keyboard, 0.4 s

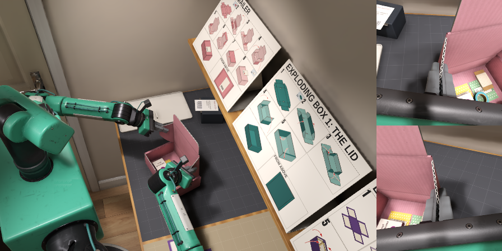R 59 1166 768, 56 55 62, 75 -2 -66, 2. L -59 1162 968, 82 57 10, 10 3 -99, 2. Base. Camera 1335, 3 76 65, 100 -4 0

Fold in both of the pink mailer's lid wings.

R> a19 f9 i7 e16 l7 x2 L> a4 f5 s16 i1 q20 l6 x2
